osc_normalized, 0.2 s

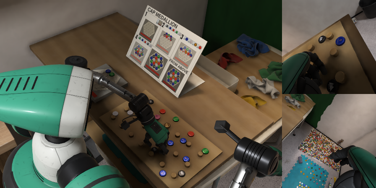R 409 -422 1225, 0 0 -100, 100 0 0, 96, tips 15 -12 123, 21 106 124, 4 106 125, -13 107 122, -28 104 102. L 403 -19 876, -1 2 -100, -27 96 2, 23, tips 17 -20 107, 17 -74 108, 7 -44 74, -10 -40 66, -21 -39 59. Base. Camera -70 -586 1914, 41 58 -70, 82 -57 0

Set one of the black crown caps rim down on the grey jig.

[0.000, 0.000, 0.000, 0.000, 0.000, 0.000, -1.00, 0.000, 0.000, 0.000, 0.000, 0.000, 0.000, 0.000, 0.000, 0.000, 0.000, 0.000, 0.000, 0.000, 0.000, 0.000, -0.003, 0.002, -0.046, 0.000, 0.000, 0.000, 0.51, 0.000, 0.000, 0.000, 0.000, 0.000, 0.000, 0.000, 0.000, 0.000, 0.000, 0.000, 0.000, 0.000, 0.000, 0.000, 0.000, 0.000, 0.000]
